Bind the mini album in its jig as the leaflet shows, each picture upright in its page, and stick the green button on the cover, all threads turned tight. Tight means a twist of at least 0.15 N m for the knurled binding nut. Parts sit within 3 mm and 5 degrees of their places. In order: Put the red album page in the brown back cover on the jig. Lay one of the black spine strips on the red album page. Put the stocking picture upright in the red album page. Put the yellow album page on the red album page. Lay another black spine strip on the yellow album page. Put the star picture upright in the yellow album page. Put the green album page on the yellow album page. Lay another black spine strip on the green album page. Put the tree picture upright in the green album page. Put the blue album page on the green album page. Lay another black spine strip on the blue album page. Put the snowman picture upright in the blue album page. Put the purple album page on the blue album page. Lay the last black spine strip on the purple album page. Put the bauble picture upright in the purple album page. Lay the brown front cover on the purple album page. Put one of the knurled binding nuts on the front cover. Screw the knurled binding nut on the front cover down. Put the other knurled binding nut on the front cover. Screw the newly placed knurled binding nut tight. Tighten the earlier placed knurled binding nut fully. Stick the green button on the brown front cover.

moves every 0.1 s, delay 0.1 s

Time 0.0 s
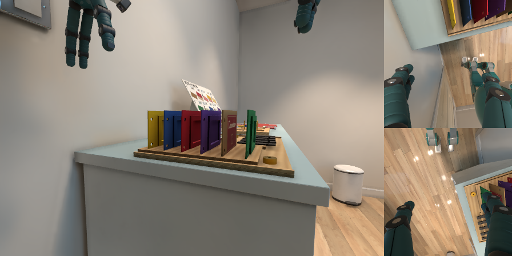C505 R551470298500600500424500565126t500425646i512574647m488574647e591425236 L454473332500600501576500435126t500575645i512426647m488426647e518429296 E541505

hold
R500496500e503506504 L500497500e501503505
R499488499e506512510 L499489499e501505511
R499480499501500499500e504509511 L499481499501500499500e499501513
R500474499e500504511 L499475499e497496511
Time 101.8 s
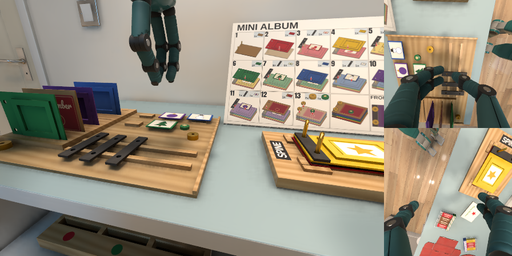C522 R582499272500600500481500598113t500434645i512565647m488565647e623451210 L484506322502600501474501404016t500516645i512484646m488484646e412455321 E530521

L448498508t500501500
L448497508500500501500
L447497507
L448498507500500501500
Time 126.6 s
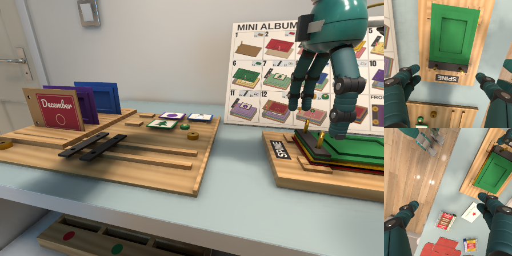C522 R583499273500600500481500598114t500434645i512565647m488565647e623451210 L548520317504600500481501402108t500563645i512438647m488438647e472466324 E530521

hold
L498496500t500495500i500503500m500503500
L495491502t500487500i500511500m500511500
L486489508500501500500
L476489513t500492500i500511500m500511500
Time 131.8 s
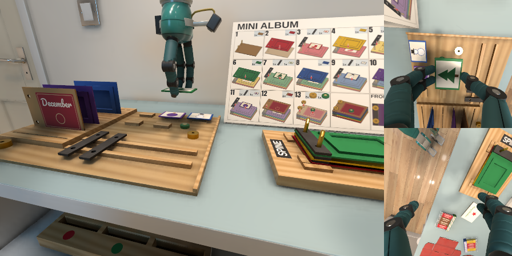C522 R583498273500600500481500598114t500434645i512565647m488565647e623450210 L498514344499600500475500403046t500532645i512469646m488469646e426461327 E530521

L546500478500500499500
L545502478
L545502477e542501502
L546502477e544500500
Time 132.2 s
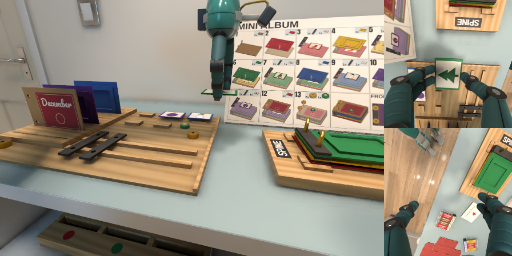C522 R582498273500600500481500598114t500434645i512565647m488565647e623450210 L516515336500600500475500403046t500532645i512469646m488469646e440462329 E530521

L546501477e545501497
L545503477499500500500e545503494
L545501478e545500491
L545503478
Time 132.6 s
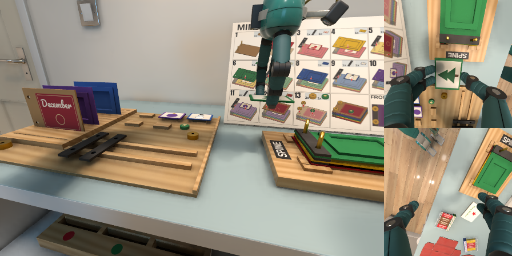C522 R582499272500600500481500598114t500434645i512565647m488565647e623450210 L538516325499600500475499403046t500532645i512469646m488469646e465463326 E530521

L545502478
L544502478
L538503481
L530504485
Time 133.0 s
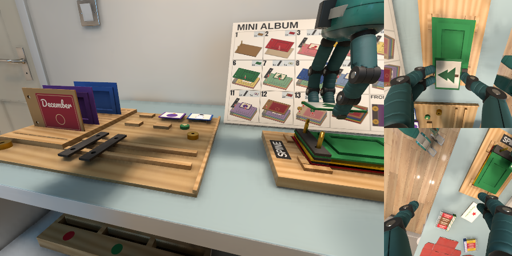C522 R582499272500600500481500598114t500434645i512565647m488565647e623450210 L557517316500600500475500403046t500532645i512469646m488469646e483464319 E530521

L520504490
L511504494
L505502498
hold
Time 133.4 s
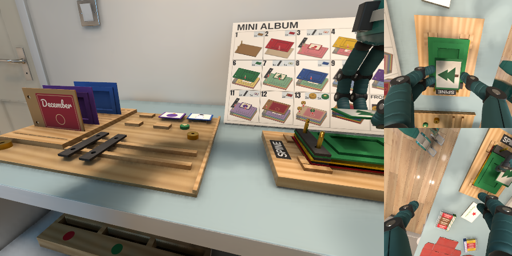C522 R582499273500600500481500598114t500434645i512565647m488565647e623450210 L563518313500600500475500403046t500532645i512469646m488469646e489465316 E530521

hold
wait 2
L502505500
L504510500500501499500
L505516500501501499500
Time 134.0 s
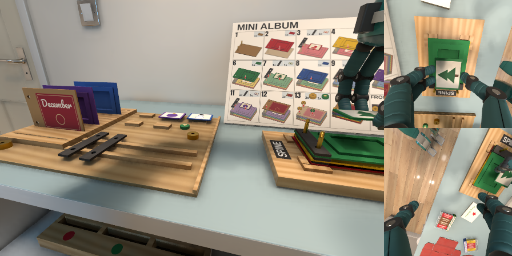C522 R582499272500600500481500598114t500434645i512565647m488565647e623450210 L564520313500600500474500403046t500532645i512469646m488469646e490466315 E530521

L505520500501501499500
L504518499
L502512500
L500506500
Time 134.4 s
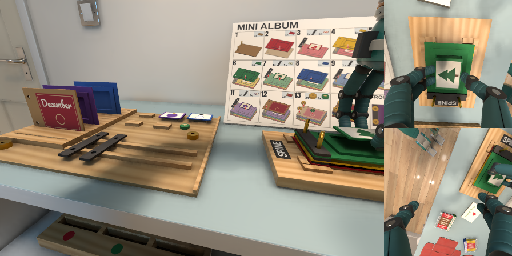C522 R582499273500600500481500598114t500434645i512565647m488565647e623450210 L566527312501600501473501404046t500532645i512469646m488469646e491470315 E530521

hold
hold
L499501500
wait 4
Lt500496499i500504499m500504499
Lt500499500i500501500m500501500
Lt500502500i500498500m500498500
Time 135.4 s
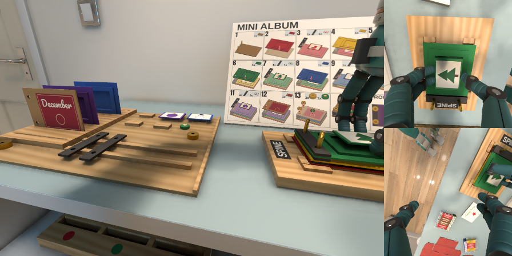C522 R582499272500600500481500598114t500434645i512565647m488565647e623450210 L565528312502600501473501404046t500532645i512468646m488469646e490470315 E530521

L499501500t500503500i500497500m500497500
Lt500504500i500496500m500496500
hold
Lt500503500m500497500
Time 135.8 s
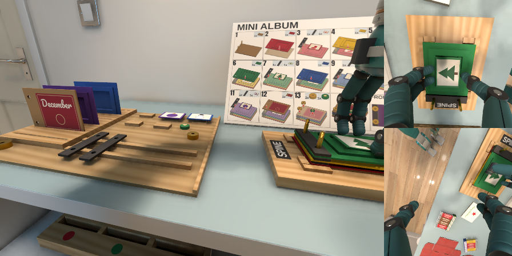C522 R582499272500600500481500598114t500434645i512565647m488565647e623450210 L565528312502600501473501404053t500535645i512465647m488466646e490470315 E530521

Lm500497500
L500498501e500495501
L500495501
L500488500
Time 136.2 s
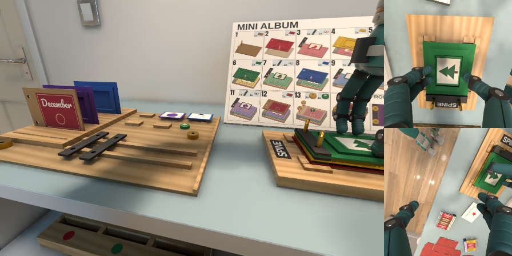C522 R582499273500600500481500598114t500434645i512565647m488565647e623451210 L565527313501600501473501404056t500536645i512464647m488463646e490469315 E530521

L500482499m500500501
L500482499t500501501
L500487500m500501500
L500492501
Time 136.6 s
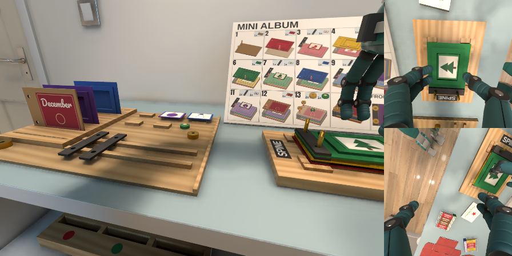C522 R582498273500600500481500598114t500434645i512565647m488565647e623450210 L565520312502600501473501404057t500537645i512464647m488463647e490466315 E530521

hold
hold
hold
L499495500t500491500i500508500m500508500
L497489501t500488500i500512500m500512500
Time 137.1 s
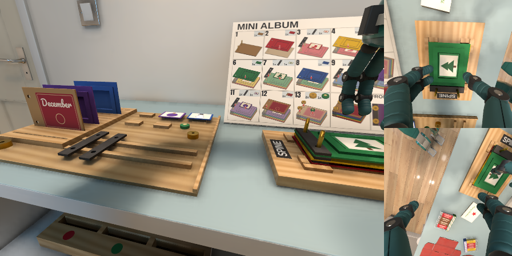C522 R582498273500600500481500598114t500434645i512565647m488565647e623450210 L565519313502600501473501404056t500537646i512464647m488464646e490465315 E530521

L489483506t500488500i500512500m500512500
L479481510t500487500i500512500m500512500
L468483516t500497499i500501500m500501500
L459487521t500494498i500504499m500504499e460492519
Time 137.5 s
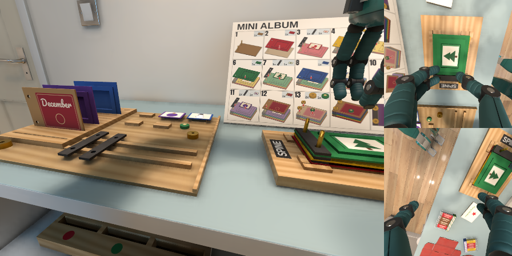C522 R582498273500600500481500598114t500434645i512565647m488565647e623450210 L556511317502600501473502404026t500521646i512478647m488478647e482461320 E530521

L454492524t500499500i500502500m500502500
L453496524t500496499i500504499
L453497524t500494499i500505499m500504499
L452497524t500501500i500500501m500499500
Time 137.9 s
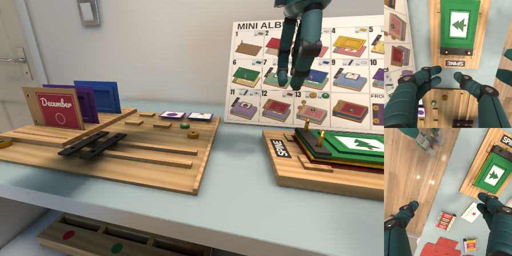C522 R582498273500600500481500598114t500434645i512565647m488565647e623450210 L538508326502600501473501404022t500519645i512481646m488480646e467460326 E530521

L452498524500500501500t500499500i500502500m500502500
L453498523t500501501i500501501e456496502
L454498524t500499500i500501499m500501500e456494499
L453498524t500496499i500504499m500503499
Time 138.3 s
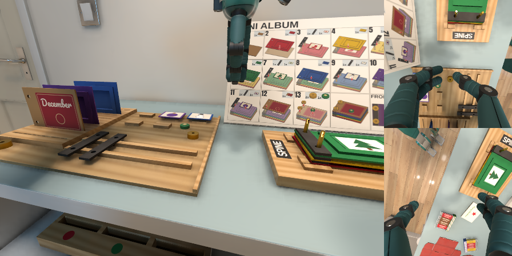C522 R582498272500600500481500598114t500434645i512565647m488565647e623450210 L515507337502600501473501404018t500518645i512482646m488482646e441459328 E530521

L452499523t500500501i500501500m500501500
L453497524500499501500t500498500i500503500m500502500
L453497524t500502501i500499501m500500501
L453498524
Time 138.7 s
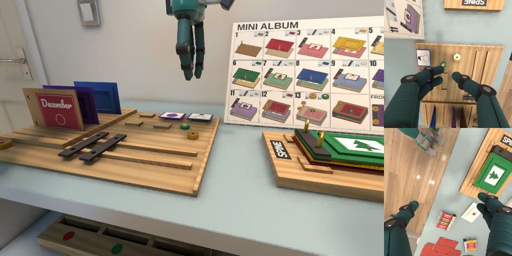C522 R582499272500600500481500598114t500434645i512565647m488565647e623451210 L497506346501600500474501403015t500516645i512485646m488483646e427458326 E530521

L453498524
L453498524
L452498524500500501500t500501500e473492487
L452498524
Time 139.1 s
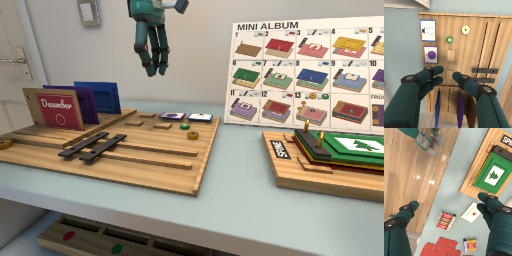C522 R582499273500600500481500598114t500434645i512565647m488565647e623450210 L476506357501600500474500403017t500517645i512484647m488483647e413457321 E530521

L453497523
L455498522
L460498520
L467499517
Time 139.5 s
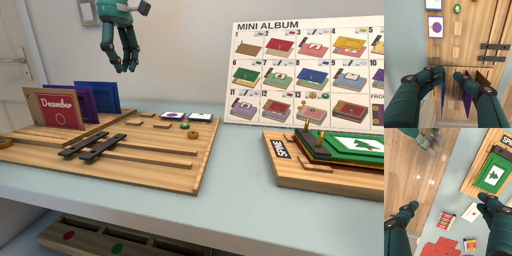C522 R582498273500600500481500598114t500434645i512565647m488565647e623450210 L453504367501600500474500403018t500518645i512484647m488483647e401454315 E530521

L477499512
L487500507
L494499503
hold
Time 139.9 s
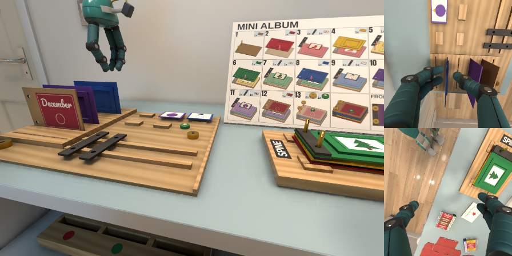C522 R582498273500600500481500598114t500434645i512565647m488565647e623450210 L446504371501600500474500403018t500518645i512484647m488483647e400454314 E530521

L500500500
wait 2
L499503500
L496506501
L493512502
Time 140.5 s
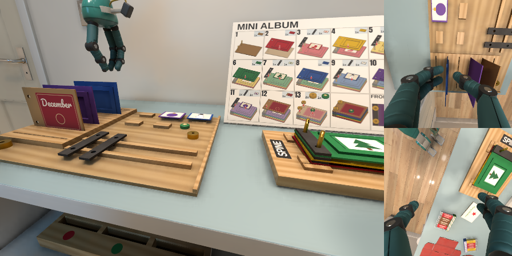C522 R582498273500600500481500598114t500434645i512565647m488565647e623450210 L446504371500600500474500403018t500518645i512484647m488483647e399454314 E530521

L491517503501499500500
L492520503
L495520502
L498515501
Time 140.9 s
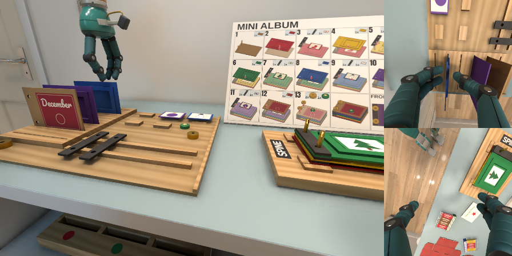C522 R582498273500600500481500598114t500434645i512565647m488565647e623450210 L443512372500600501475501403018t500518645i512484647m488483647e397456313 E530521

L499509500
L500504500
hold
hold
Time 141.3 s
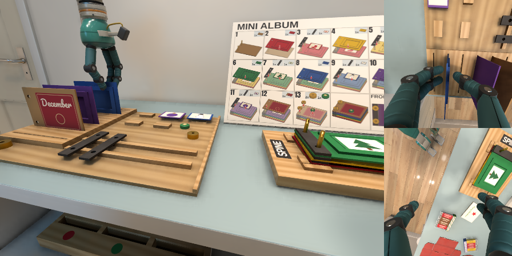C522 R582498273500600500481500598114t500434645i512565647m488565647e623450210 L442516372500600501475501403018t500518645i512484647m488483647e397457313 E530521

L500500500
Lt500496500i500504500m500504500
Lt500495500i500505500m500505500
Lt500495500i500505500m500505500
Lt500495500i500506500m500505500
Lt500495500i500506500m500505500
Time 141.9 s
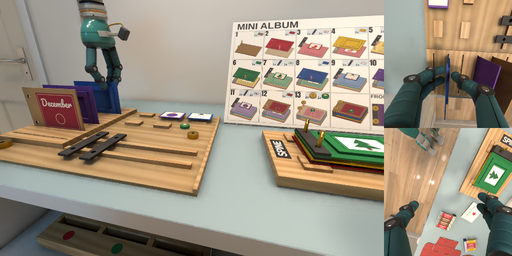C522 R582498273500600500481500598114t500434645i512565647m488565647e623450210 L442516372500600501475501403008t500513645i512488647m488488647e397457313 E530521

Lt500495500i500506500m500505500
Lt500501500i500501500m500506500
Lt500496498i500504498m500503498
Lt500487494i500510495m500508496
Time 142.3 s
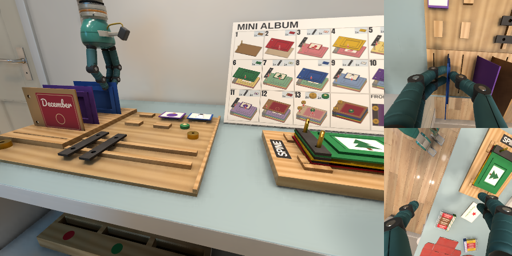C522 R582498273500600500481500598114t500434645i512565647m488565647e623450210 L442515372500600501475501403004t500512646i512491648m488492647e397457313 E530521

Lt500479489i500515492m500513493
L500499500t500478489i500517492m500515493
L500495500t500480489m500515492
L500488500
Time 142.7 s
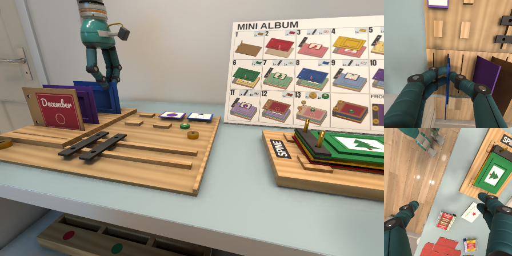C522 R582498272500600500481500598114t500434645i512565647m488565647e623450210 L442515372500600501475501403000t500507644i512493647m488493646e397456313 E530521

R498499502501498501500 L500479500t500484492i500518491m500516492
R495498504502497502500 L500469499e502489500
R490497507504495503500 L499458499e504486500
R486495511506493504500 L500451498
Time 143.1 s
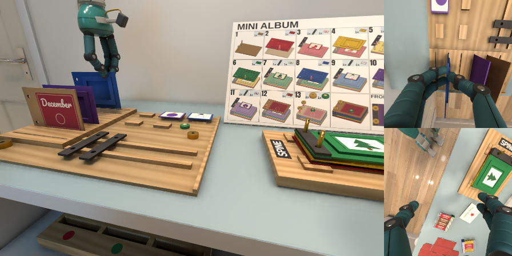C522 R581498274498600502478497597114t500434645i512565647m488565647e623450211 L442504372500600501475501403000t500506644i512493647m488492646e398452312 E530521

R484494513507492504500 L508452495498497499500
R483495514507492505500 L518459492495493499500
R483494514508491505500 L528472488492490497500
R483494514508491505500 L535485485489487496500
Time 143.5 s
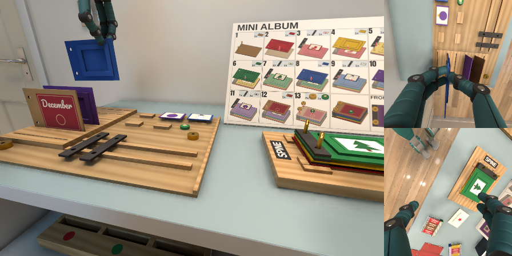C522 R574496279492599511468487594114t500434645i512565647m488565647e623452213 L446487370502600498480498402000t500506644i512493647m488492646e402450315 E530521

R482494514507491505500 L538494484489485496500
R482494514507491506500 L539498484489485496500
R483494514508491506500 L539500484489485496500
R483494514508491505500 L539500484489485496500e516501507
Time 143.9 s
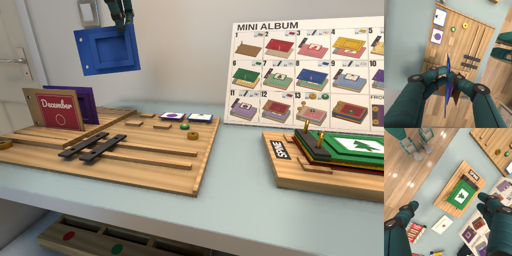C522 R565493286480596521456472585114t500434645i512565647m488565647e622454216 L464483362511598482503481402000t500506644i512493647m488492646e413451321 E530521

R483494514508491505500 L538500483489486495500e513501506
R483494514508491505500 L538501483489486495500e510503504
R482495514507491505500 L538502484489485495500e513506507
R483493515508492505500 L538499484489485495500e510505504
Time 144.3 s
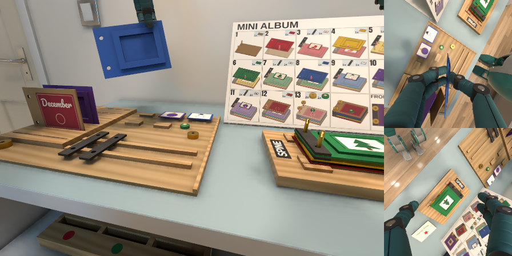C522 R558490292471592527448461576114t500434645i512565647m488565647e621456219 L480483356521594471521467408000t500506644i512493647m488492646e418451323 E530521

R483495515508492506500 L538501483489485496500
R483495514508491506500 L538501483489485496500
R482494514507491505500 L538501484489485495500t500485492m500517491
R482494514507491505500 L538501483489485495500
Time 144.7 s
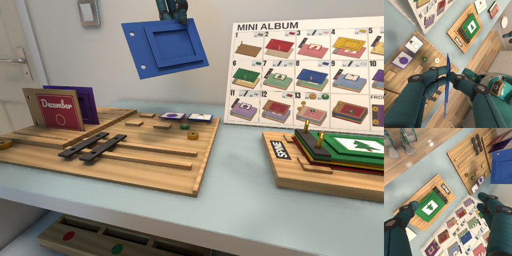C522 R551488298460585533443448563114t500434645i512565647m488565647e620459223 L497483348534587463538452421000t500506644i512493647m488492646e422454325 E530521

R482494514508491505500e496506510 L537501483489485495500
R483495514508491505500 L538501483489485495500
R484495514507492505500 L538500483489486495500e506504502
R486494513507493505500 L537499484490486495500
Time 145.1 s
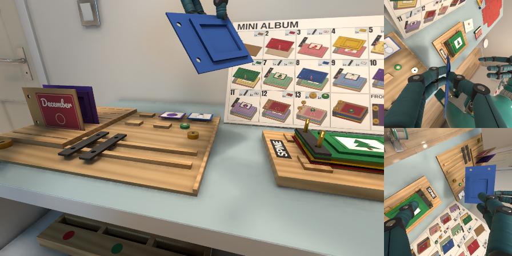C522 R542485304449578536439438549114t500434645i512565647m488565647e618462228 L514483341548577459550437441000t500506644i512493647m488492646e426458326 E530521

R489496509505495504500 L532500486491487496500
R493499505503496502500 L526501488492489497500
R497499503502498501500 L518500491495493497500
L511501495497496498500
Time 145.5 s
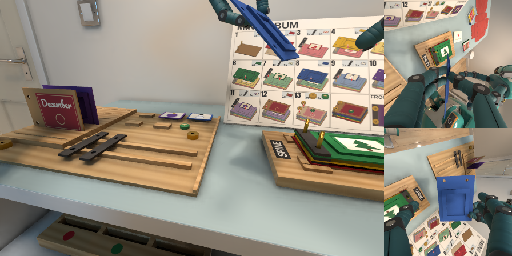C522 R537483309442572537439431539114t500434645i512565647m488565647e616465232 L529483334560569460556428460000t500506644i512493647m488492646e428459327 E530521

L505500498
hold
R500500500 L500500500
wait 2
R497503502
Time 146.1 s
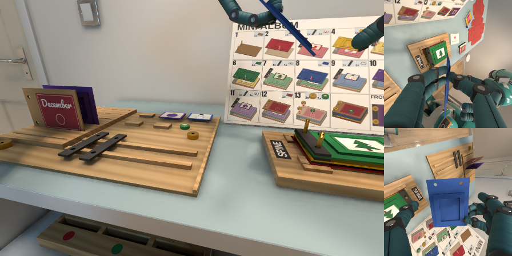C522 R537483309441572537439430538114t500434645i512565647m488565647e616466232 L532483333563567460556426464000t500506644i512493647m488492646e429460327 E530521

R494506505501500500500
R490511508
R488515510501501501500
R489514509 Lt500486493i500519490
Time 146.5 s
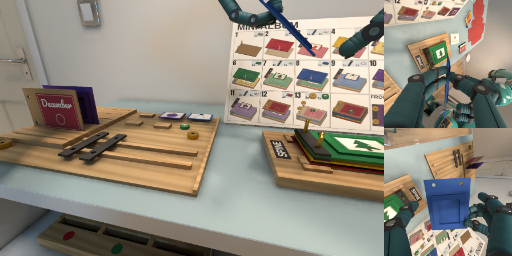C522 R534487312441571538439430537114t500434645i512565647m488565647e614468235 L532483333563567460556426464000t500506644i512493647m488492646e429460327 E530521

R493509506
R496503503
R499501500
hold
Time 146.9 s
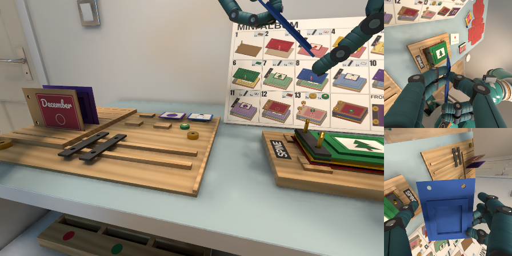C522 R531490314441571538440429538114t500434645i512565647m488565647e613470236 L532483333563567460556426464000t500507644i512493647m488492646e429460327 E530521

hold
Rt500506500i500496500m500497500
Rt500513500i500489500m500489500
Ri500489500m500489500
Rt500499500i500501500m500501500
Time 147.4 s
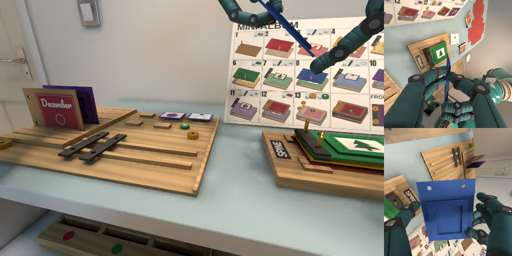C522 R531490314441571538440429538098t500442645i512558647m488558647e613470236 L532483333563567460556426464000t500507644i512493647m488492646e429460327 E530521

Rt500500501i500500501m500501500
Rt500505502i500498501m500498501
Rt500508501i500494501m500495501
Rt500507500i500494500m500494500
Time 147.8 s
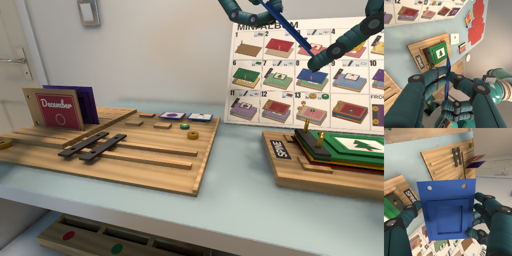C522 R531490314441571538440429538097t500443647i512557647m488557647e613470236 L532483333563567460556426464000t500507644i512493647m488492646e429460327 E530521

Ri500494500m500495500
Rt500506500
Rt500507500i500494500m500495500
Rt500508500 Lt500490495i500514492m500514493
Lt500496499i500505498m500505498
Lt500501500i500499500m500499500
Lt500502500i500498500m500498500
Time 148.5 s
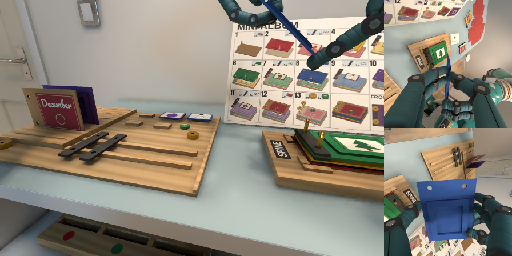C522 R531490314441571538440429538095t500444645i512556647m488556647e613470236 L532483333563567460556426464000t500508645i512492647m488492646e429460327 E530521

Lt500503500i500497500m500497500
Lt500504500i500496500m500496500
Lt500514501i500488500m500488500
Lt500521501i500481500m500481500
Lt500526501i500475500m500475500
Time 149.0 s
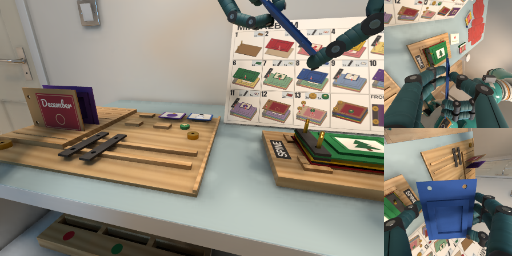C522 R531490314441571539440429538095t500444645i512556647m488556647e613470236 L532483333563567460556426464011t500514645i512486647m488486647e429460327 E530521

Lt500527500i500473499m500473500
Lt500527500i500472500m500472500
Lt500526500i500473500m500473500
Li500481499
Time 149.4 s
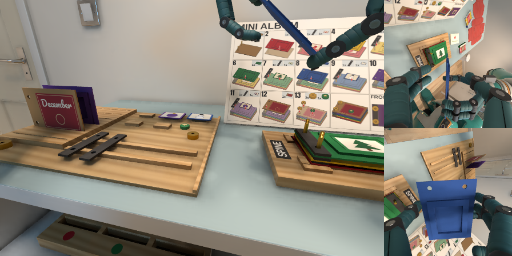C522 R531490314441571539440429538095t500444645i512556647m488556647e613470236 L532483333563567460556426464083t500551646i512451648m488451647e429460327 E530521

Li500490499
hold
hold
hold
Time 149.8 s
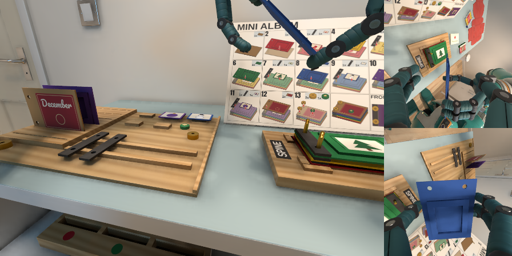C522 R531490314441571538440429538095t500444645i512556647m488556647e613470236 L532483333563567460556426464109t500563646i512437647m488438647e429460327 E530521

hold
hold
R501501500500501499500 L497497502
R503502500498503499500 L493494504
R505504500496506499500 L484493504502503501500
